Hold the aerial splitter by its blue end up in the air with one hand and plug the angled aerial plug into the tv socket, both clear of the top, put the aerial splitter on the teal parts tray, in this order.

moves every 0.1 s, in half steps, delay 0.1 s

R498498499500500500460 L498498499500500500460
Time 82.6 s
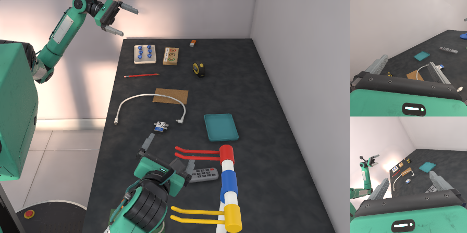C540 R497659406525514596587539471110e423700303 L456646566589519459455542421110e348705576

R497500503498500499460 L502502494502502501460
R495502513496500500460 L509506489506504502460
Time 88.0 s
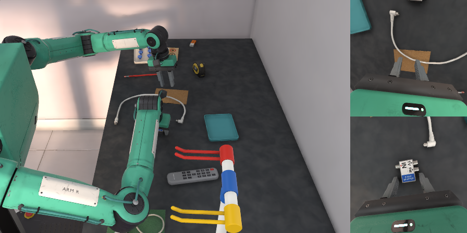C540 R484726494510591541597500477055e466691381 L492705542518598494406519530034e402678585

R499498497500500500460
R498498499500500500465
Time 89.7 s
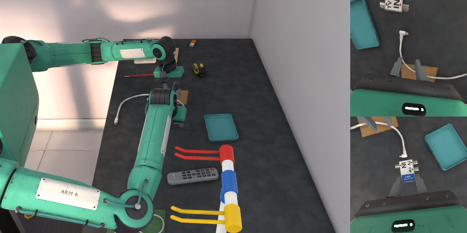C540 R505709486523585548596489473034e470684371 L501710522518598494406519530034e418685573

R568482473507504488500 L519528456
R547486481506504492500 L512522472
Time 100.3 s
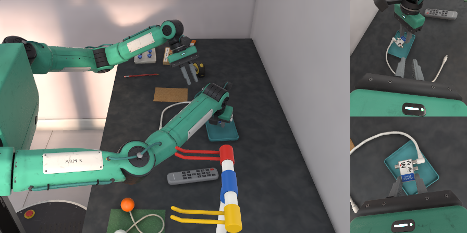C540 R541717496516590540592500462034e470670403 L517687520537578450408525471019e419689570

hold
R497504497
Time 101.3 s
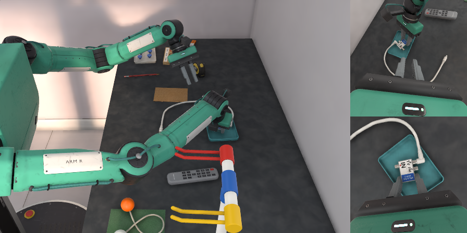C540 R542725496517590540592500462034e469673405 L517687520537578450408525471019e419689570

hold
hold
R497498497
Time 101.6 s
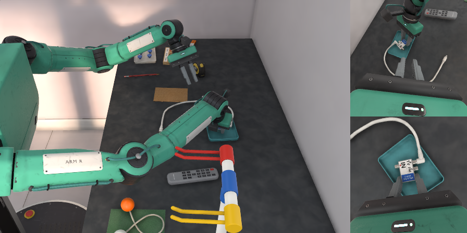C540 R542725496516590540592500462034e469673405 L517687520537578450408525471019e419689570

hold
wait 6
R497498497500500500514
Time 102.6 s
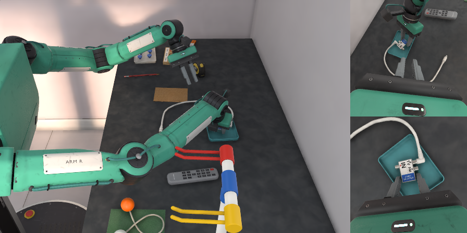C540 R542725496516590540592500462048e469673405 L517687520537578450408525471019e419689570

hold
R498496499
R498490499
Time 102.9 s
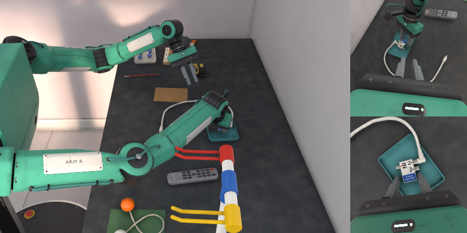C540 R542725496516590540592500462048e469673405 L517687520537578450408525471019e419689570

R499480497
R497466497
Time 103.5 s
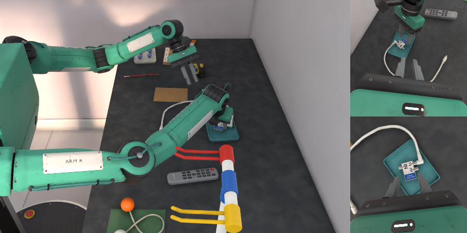C540 R540715495517590540592500462048e472670399 L517687520537578450408525471019e419689570

R447442460
R441448455
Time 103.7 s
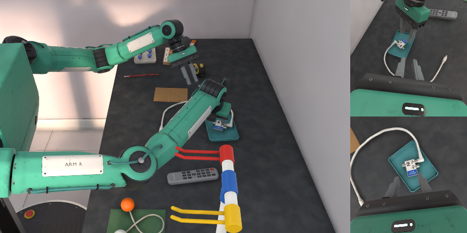C540 R536708491517590540592500462048e473670391 L517687520537578450408525471019e419689570

R445456461
R458468471
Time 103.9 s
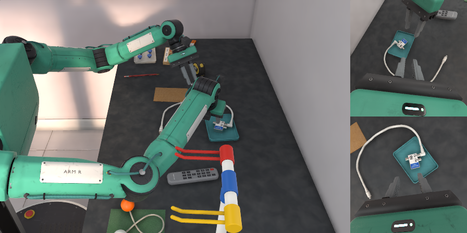C540 R532704488517590540592500462048e474670387 L517687519537578450408525471019e419689570

R473480482
R487492490
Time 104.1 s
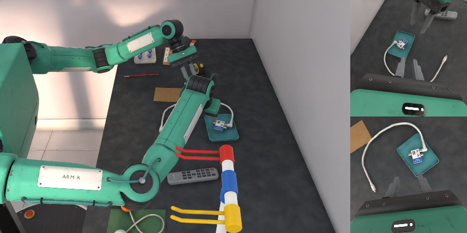C540 R526700484517590540592500462048e475671381 L517687520537578450408525471019e419689570

hold
hold
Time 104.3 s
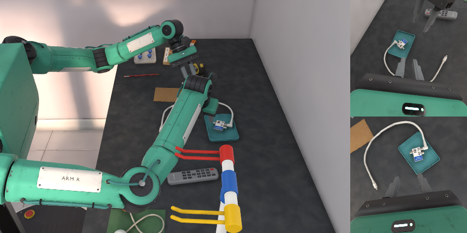C540 R526700484517590540592500462048e475671381 L517687520537578450408525471019e419689570

hold
hold
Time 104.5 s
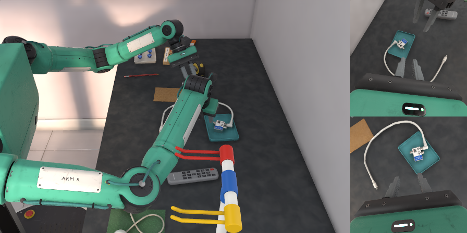C540 R526700484516590540592500462048e475671381 L517687520537578450408525471019e419689570

hold
hold
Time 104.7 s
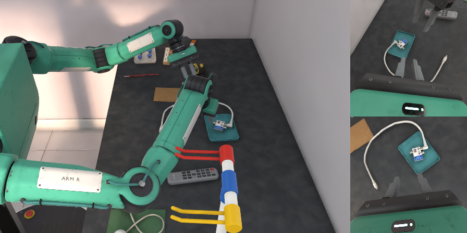C540 R526700484516590540592500462048e475671381 L517687520537578450408525471019e419689570

hold
hold
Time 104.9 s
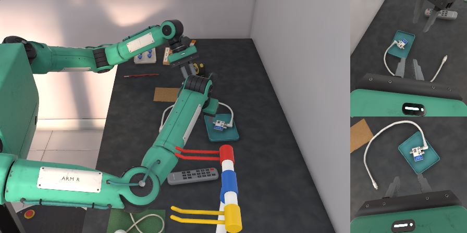C540 R526700484516590540592500462048e475671381 L517687520537578450408525471019e419689570

hold
hold
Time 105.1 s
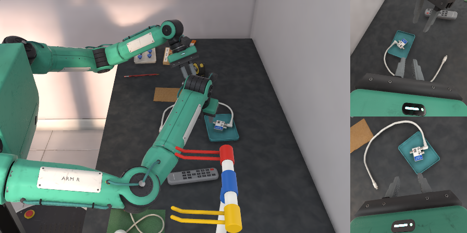C540 R526700484516590540592500462048e475671381 L517687520537578450408525471019e419689570

done
